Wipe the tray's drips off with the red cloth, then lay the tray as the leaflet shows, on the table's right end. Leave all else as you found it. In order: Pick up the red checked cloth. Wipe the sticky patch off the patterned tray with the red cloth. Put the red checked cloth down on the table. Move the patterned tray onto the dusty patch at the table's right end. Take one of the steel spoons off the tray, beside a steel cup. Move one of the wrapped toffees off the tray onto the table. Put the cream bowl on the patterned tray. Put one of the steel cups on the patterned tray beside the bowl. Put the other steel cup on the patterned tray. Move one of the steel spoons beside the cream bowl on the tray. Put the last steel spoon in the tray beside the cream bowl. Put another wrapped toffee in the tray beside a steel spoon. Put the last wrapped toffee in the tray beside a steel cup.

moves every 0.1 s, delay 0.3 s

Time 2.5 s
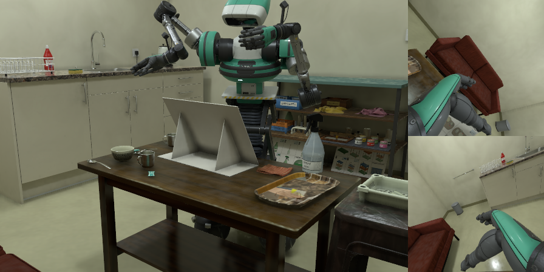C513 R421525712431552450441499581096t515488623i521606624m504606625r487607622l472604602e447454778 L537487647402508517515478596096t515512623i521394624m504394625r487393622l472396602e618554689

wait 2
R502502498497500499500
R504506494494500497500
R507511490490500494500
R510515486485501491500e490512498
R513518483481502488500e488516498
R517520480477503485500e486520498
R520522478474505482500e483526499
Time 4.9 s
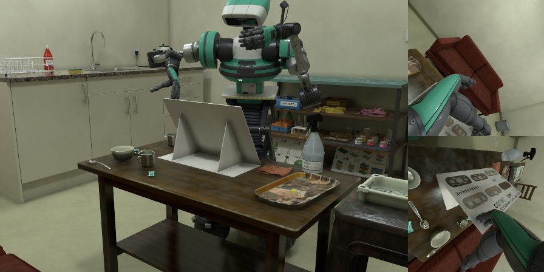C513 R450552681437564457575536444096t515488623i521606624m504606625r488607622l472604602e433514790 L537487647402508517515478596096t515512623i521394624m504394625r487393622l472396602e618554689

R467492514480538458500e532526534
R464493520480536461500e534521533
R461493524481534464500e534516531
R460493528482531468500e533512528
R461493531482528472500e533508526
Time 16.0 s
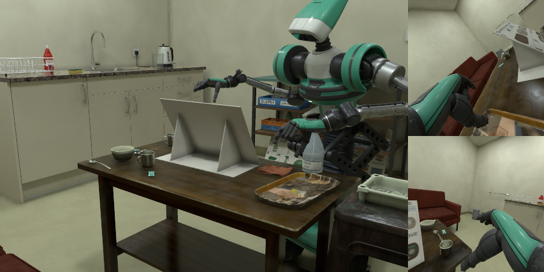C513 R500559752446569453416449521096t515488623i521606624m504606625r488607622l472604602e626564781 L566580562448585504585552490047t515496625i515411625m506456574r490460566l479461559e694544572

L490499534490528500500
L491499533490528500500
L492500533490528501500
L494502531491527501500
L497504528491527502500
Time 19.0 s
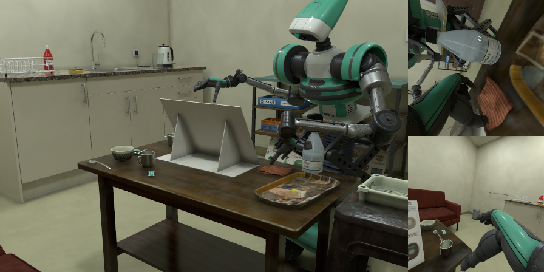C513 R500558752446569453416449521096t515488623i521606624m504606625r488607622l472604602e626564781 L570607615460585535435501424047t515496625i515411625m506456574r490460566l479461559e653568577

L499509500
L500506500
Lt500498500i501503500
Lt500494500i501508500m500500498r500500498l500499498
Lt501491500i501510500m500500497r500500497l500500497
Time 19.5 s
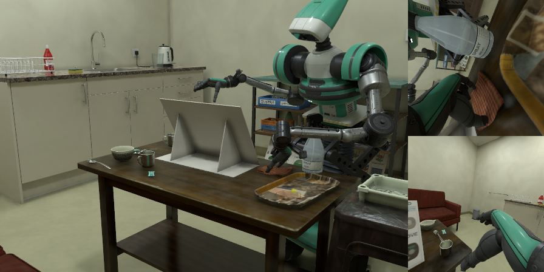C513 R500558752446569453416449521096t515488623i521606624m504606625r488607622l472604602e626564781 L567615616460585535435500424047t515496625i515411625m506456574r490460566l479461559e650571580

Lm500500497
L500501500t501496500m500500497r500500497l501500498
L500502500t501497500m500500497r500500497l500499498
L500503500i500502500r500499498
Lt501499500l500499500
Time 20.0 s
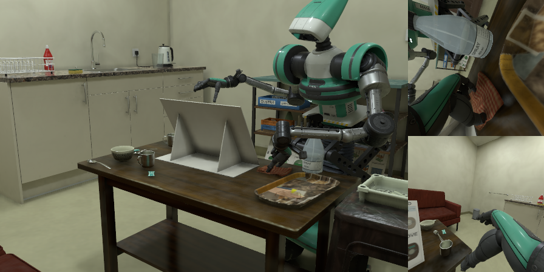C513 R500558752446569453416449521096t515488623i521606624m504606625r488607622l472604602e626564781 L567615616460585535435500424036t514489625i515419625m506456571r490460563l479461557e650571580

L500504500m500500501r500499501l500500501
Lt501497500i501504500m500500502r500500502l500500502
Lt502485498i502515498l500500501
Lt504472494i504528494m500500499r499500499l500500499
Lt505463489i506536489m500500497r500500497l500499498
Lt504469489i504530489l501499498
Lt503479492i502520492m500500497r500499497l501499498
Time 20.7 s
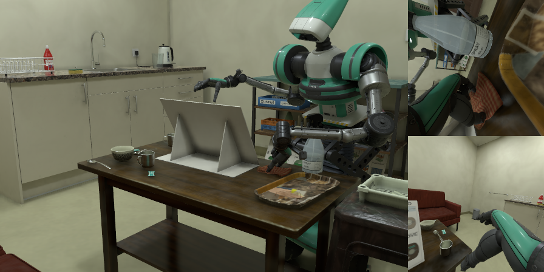C513 R500558752446569453416449521096t515488623i521606624m504606625r488607622l472604602e626564781 L567616616460585535435500424030t513485624i514423625m506456570r490459563l478460556e650571581

Lm500500497r500499497l500499498
Lt503478491i499519491l500500498
Lt504476490i503522489m500499497r500499498l500500498
Lt505475489i504523489
Lt506474489i505524488r499499499
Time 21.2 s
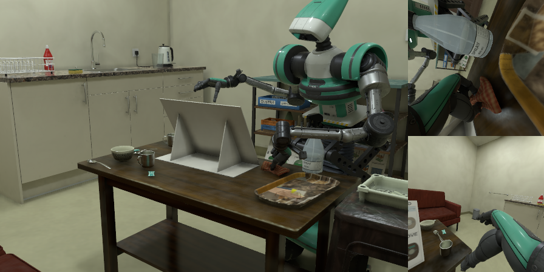C513 R500558752446569453416449521096t515488623i521606624m504606625r488607622l472604602e626564781 L567616616460585535435500424000t514463621i518446621m506456566r490459559l479459553e650571580

Lt506473488i505525487r499499499
Li505526487
Lt506472487
Li506527486
L500500501t506471486i506527485
L500496500
L500490499500499500500t506470486i506528485
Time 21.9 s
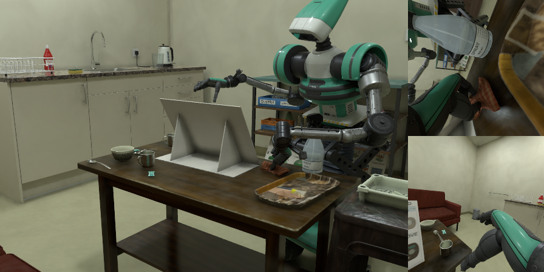C513 R500558752446569453417449521096t515488623i521606624m504606625r488607622l472604602e626564781 L567616616460585535435500424000t513463622i517446623m506455563r490457556l478459551e650571580

L501483497500498500500
L503478492500494501500e510491491
L505476486500490501500t506469486i506529484
L508478479500485502500t506469485
L510481473500480503500i506530483
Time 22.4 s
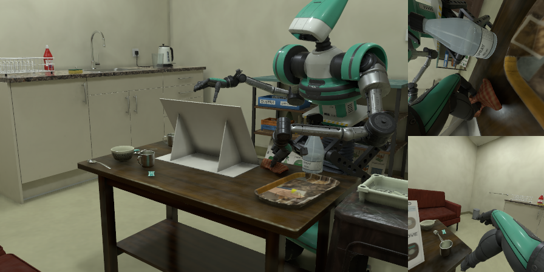C513 R500558752446569453416449521096t515488623i521606624m504606625r488607622l472604602e626564781 L567611615459585534436500423000t513463622i517446624m506455563r490457556l478459551e650570580

L512486466500475503500t507468485
L514490462500472503500
L515494459499471504500i506530483
L515496459499471504500t508467484
L514499460499471504500t508467484
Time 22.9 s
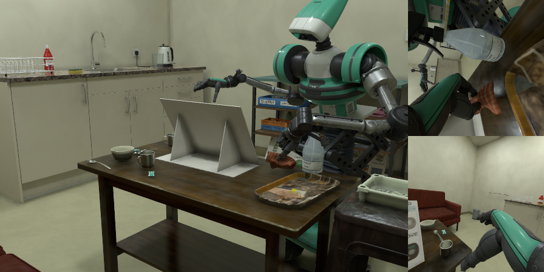C513 R500558752446569452416449521096t515488623i521606624m504606625r488607622l472604602e626564781 L572601601447583517466498406000t512463623i517446624m506455563r490457556l478459551e665564574

L513501461500470504500i506531482e539468498
L512503461499470504500
L511503462499471504500t509466483
L509503464499471504500
L507504465499471504500
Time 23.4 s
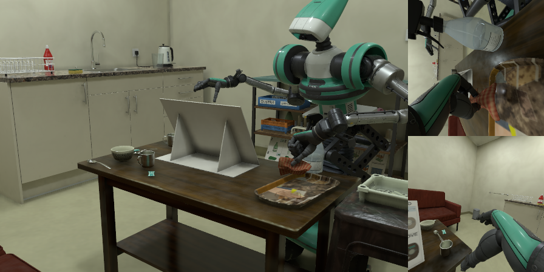C513 R500558752446569452416449521096t515488623i521606624m504606625r488607622l472604602e626564781 L579600579441580487518497402000t510463623i517447624m506455563r490457556l478459551e688551572

L505507468499472504500
L504509470499475503500
L503513476499479502500
L502516481499484502500
L502519488499490502500
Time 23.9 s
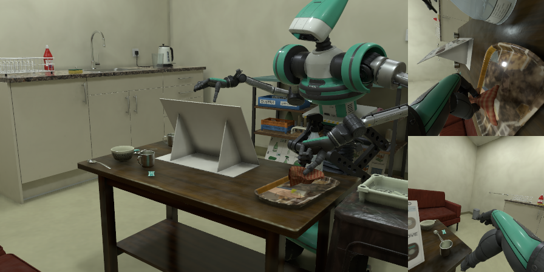C513 R500558752446569453416449521096t515488623i521606624m504606625r488607622l472604602e626564781 L583603560450576458563498422000t509463623i517449624m506455563r490457556l478459551e698538573

L502520493499494501500
L501518498
L500514499
L500509500
L500506500
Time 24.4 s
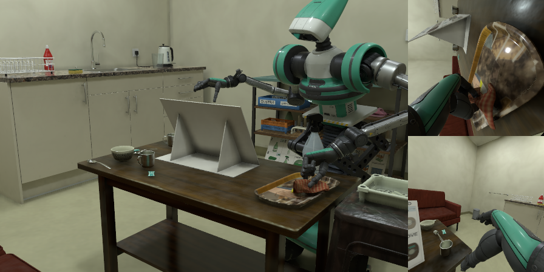C513 R500558752446569453416449521096t515488623i521606624m504606625r488607622l472604602e626564781 L584612553458574448578500437000t508463623i518449624m506455563r490457556l478459551e698542574

Lt512466484
hold
hold
Li506529483
hold
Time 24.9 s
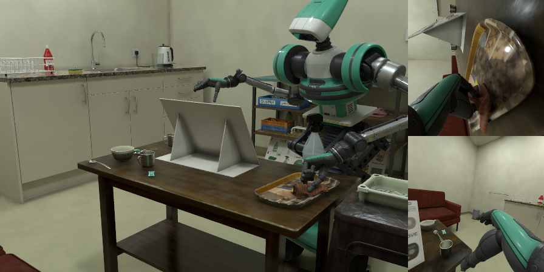C513 R500558752446569453416449521096t515488623i521606624m504606625r488607622l472604602e626564781 L584615553458574447578499437000t506462623i518450624m506455563r490457556l478459551e698545575

hold
Lt515467484i506528482
hold
hold
Lt518473487i505522486
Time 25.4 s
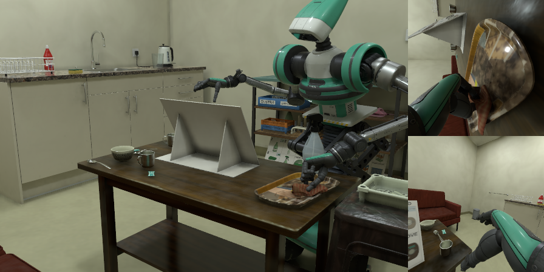C513 R500558752446569453416449521096t515488623i521606624m504606625r488607622l472604602e626564781 L584615553458574448578499437000t502459621i518453623m506455563r490457556l478459551e698546575

Li503517489
Lt518480491i503513492
Li503513491
hold
hold
hold
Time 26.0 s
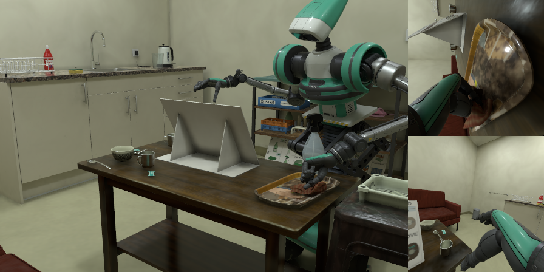C513 R500558752446569453416449521096t515488623i521606624m504606625r488607622l472604602e626564781 L584615553458574448578499437000t500448617i520465618m506455563r490457556l478459551e698546575

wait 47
L497499497
L494499494
L489500488
L485500483
L480499479
L478500477
L477500477
L477500477
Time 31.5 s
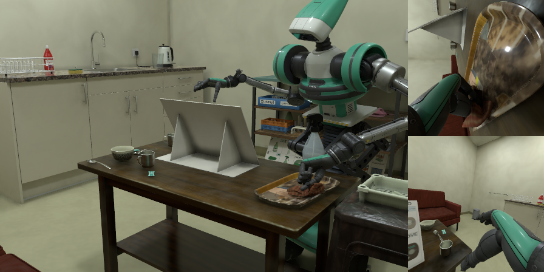C513 R500558752446569453416449521096t515488623i521606624m504606625r488607622l472604602e626564781 L580615548458574448578499437000t500448617i520465617m506455563r490457556l478459551e694549574

L477499479
L477499483
L480499493500500500500
L486499502
L496500513
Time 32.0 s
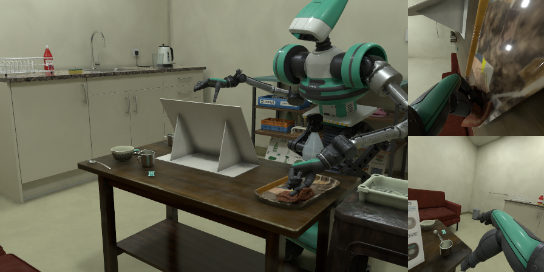C513 R500558752446569453416449521096t515488623i521606624m504606625r488607622l472604602e626564781 L568615537458574448578499437000t500448616i520466617m506455563r490457556l478459551e681559574

L506499520
L515500523
L521499523
L523500524
L523500524
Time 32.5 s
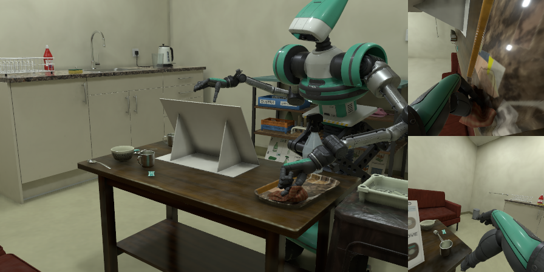C513 R500558752446569453416449521096t515488623i521606624m504606625r488607622l472604602e626564781 L563615539458575448578499437000t500448616i520466617m506455563r490457556l478459551e678561575

L522500523
L519500523
L510500521
L501500517
L490500508
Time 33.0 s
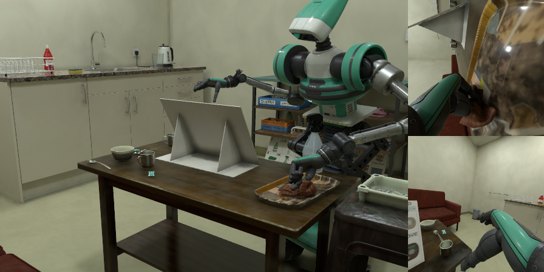C513 R500558752446569453416449521096t515488623i521606624m504606625r488607622l472604602e626564781 L574615551458574448578500437000t500447616i520466617m506454563r490457556l478459551e691554575

L482500498
L478500487i502510492
L477500481
L477499477i502510493
L477499477
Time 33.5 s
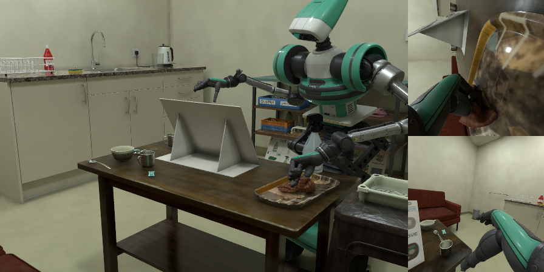C513 R500558752446569453416449521096t515488623i521606624m504606625r488607622l472604602e626564781 L573615557458574448578500437000t500447616i520467616m506454563r490457556l478459551e691557577

L477499477
L477500480
L478500487
L481500496t517484493
L490499506
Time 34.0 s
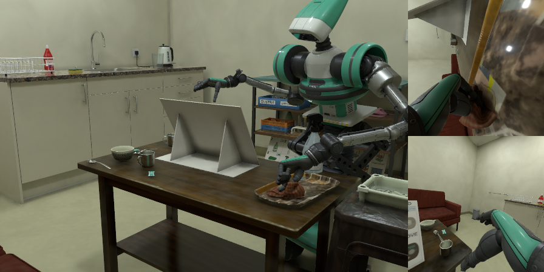C513 R500558752446569453416449521096t515488623i521606624m504606625r488607622l472604602e626564781 L561615546458575448578499437000t501446616i520467616m506454563r490457556l478459551e678562575

L499499515
L510499521
L518500523
L523500524
L523500524
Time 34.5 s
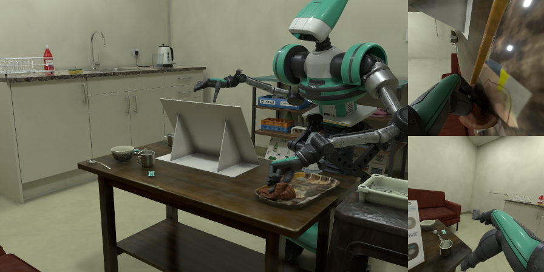C513 R500558752446569453416449521096t515488623i521606624m504606625r488607622l472604602e626564781 L554615546458574448578499437000t501446616i520468616m506454563r490457556l478459551e671565576

L523499524e525495506
L522498523
L519493520
L515487516
L510479512500502499500
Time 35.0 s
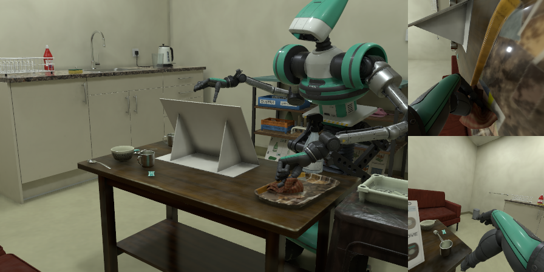C513 R500558752446569453416449521096t515488623i521606624m504606625r488607622l472604602e626564781 L565615558458574448578499437000t501446616i520468616m506454563r490457556l478459551e684562578

L506473511500504499500
L502473516500510499500
L501479524500516498500
L501485531501522497500
L502491535501526496500
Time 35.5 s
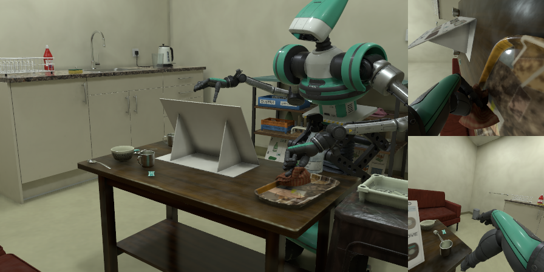C513 R500558752446569453416449521096t515488623i521606624m504606625r488607622l472604602e626564781 L572607566457574449576499435000t501446616i520468616m506454563r490457556l478459551e692556577

L502495534501528496500
L501497533501529496500
L500499530502529496500
L499501527502530496500
L499501526501530497500
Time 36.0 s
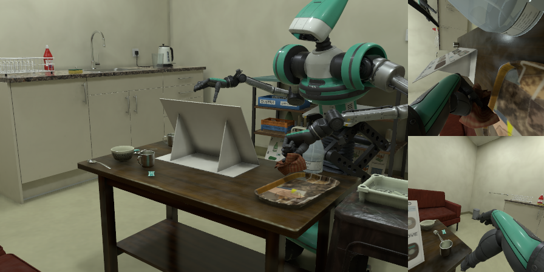C513 R500558752446569453416449521096t515488623i521606624m504606625r488607622l472604602e626564781 L572600582445577467547496412000t501446616i520468616m506454563r490457556l478459551e690545570

L498500526501530497500
L497501526501529496500
L495502526501529496500
L493503526501529496500
L491503525501528496500
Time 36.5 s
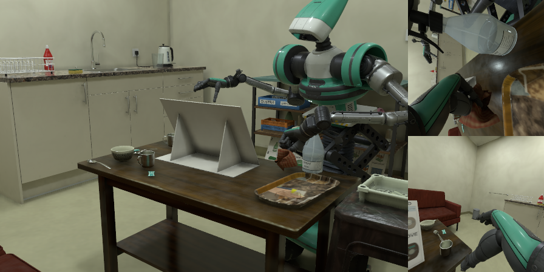C513 R500558752446569453416449521096t515488623i521606624m504606625r488607622l472604602e626564781 L572600597441581498497496400000t502445616i520468616m506454563r490457556l478459551e679556571

L491503523500526496500
L492503520500523497500
L494502515500517497500
L496501510500511498500
L497500505500506499500
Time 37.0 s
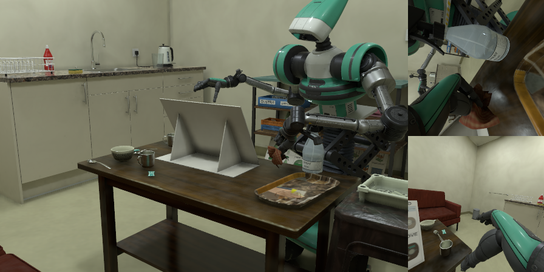C513 R500558752446569453416449521096t515488623i521606624m504606625r488607622l472604602e626564781 L569602611452584526449499414000t502445615i520468616m506454563r490457556l478459551e658564574

L499500502
hold
hold
hold
L501495496500497500500
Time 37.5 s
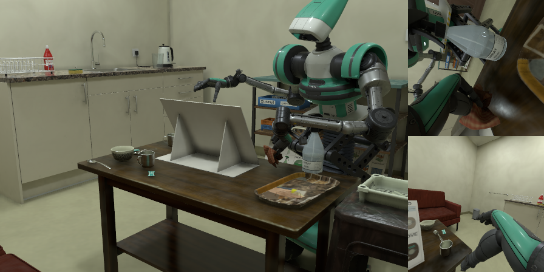C513 R500558752446569453416449521096t515488623i521606624m504606625r488607622l472604602e626564781 L567603616461585535434500425000t502445615i520468616m506454563r490457556l478459551e649566576

L501490492500494501500
L502483486500489502500
L503477480499484502500
L505469473499479503500
L506464468500475503500
L508464464500472504500
